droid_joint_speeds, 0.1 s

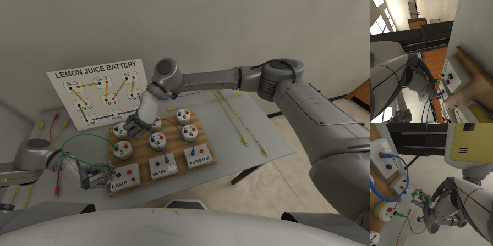R joints 80 23 -83 91 -33 58 25, 374 209 230, -16 81 -56, -98 -19 0, 11, tips 17 32 122, 18 70 123, 6 47 80, -11 44 71. L joints -9 99 -48 125 -24 52 -28, 267 277 107, 42 -76 -50, 88 48 0, 0, tips 18 -42 122, 20 -63 123, 7 -49 68, -11 -46 60. Torso joints 777. Base. Camera 127 6 616, 59 2 -81, 4 -100 0

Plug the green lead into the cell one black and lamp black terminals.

[0.00, 0.00, 0.00, 0.00, 0.00, 0.00, 0.00, 0.90, 0.000, 0.000, 0.000, 0.000, 0.000, 0.000, 0.000, 0.000, 0.000, 0.000, 0.000, 0.000, -0.09, -0.11, 0.09, -0.07, -0.10, 0.02, 0.05, 1.00, 0.000, 0.000, 0.000, 0.000, 0.000, 0.000, 0.000, 0.000, 0.000, 0.000, 0.000, 0.000, 0.002, 0.000, 0.000, 0.00]
